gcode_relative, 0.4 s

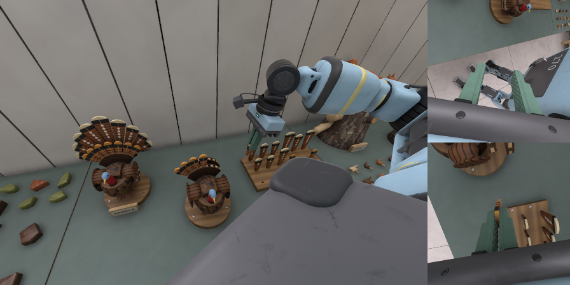R 357 -387 239, 8 18 -98, 91 -41 0, 5. L 329 257 410, 0 -70 -71, -72 -49 48, 37. Base. Head -40 42. Camera 146 -54 582, 57 -48 -66, -64 -77 0

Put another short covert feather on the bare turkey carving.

T1 G91 G1 X39.3 Y71.7 Z16.0 A2.6 B-1.3 C-0.2 S0.0
